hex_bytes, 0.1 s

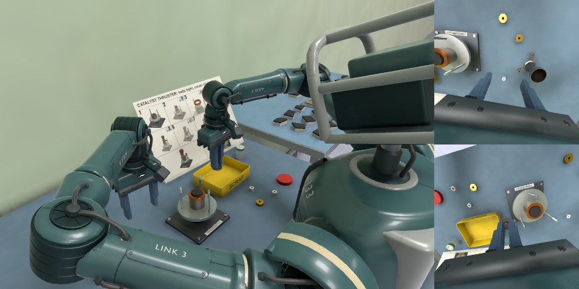R -1 498 753, 0 100 0, -64 0 -77, 10. L -186 513 580, -1 100 0, -74 -1 -67, 62. Base. Camera 672, 0 50 86, 100 0 0

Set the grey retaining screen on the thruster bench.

82A6CC83E800800800FE88046EC7EB7FC7FD7B1704800800800
